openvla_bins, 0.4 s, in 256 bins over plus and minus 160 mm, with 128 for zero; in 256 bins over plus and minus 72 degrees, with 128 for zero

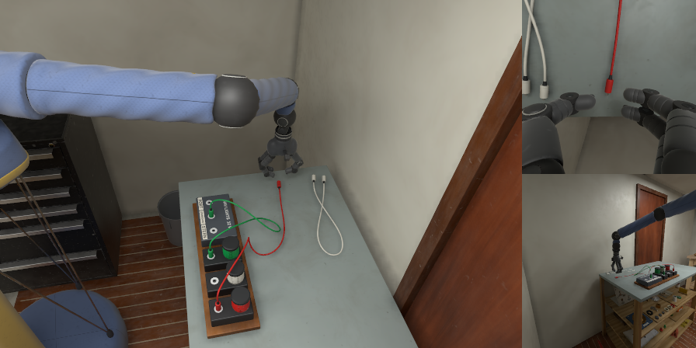R 72 -4 1483, -3 73 68, -99 6 -11, 40, tips 0 -32 159, 15 31 160, -15 30 161. Base. Camera 1056, 3 -74 -67

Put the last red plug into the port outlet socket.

128 153 141 129 129 129 48 128 127 127 128 128 127 128 128 127 128 128 128
